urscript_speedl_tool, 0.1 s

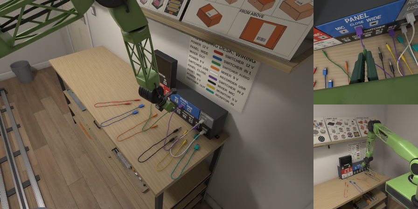R 90 727 815, 46 80 39, 64 0 -77, 7. Base. Camera 1676, 1 65 76, 100 -1 0

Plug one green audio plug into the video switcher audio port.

speedl(in_tool([-0.042, 0.033, 0.223, -0.06, 0.03, 0.03]), a=5)
rq_move(255)
set_base([0.000, 0.000, 0.00])
